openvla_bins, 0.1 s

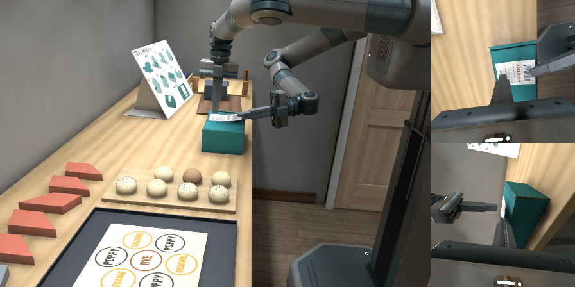R 90 -96 1313, -97 19 -18, 12 93 35, 0. L 0 -122 1305, -9 93 37, 99 11 -5, 0. Base. Camera 489, 5 -93 -37

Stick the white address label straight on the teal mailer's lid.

128 128 128 128 128 128 5 128 131 130 128 128 128 1 128 128 128
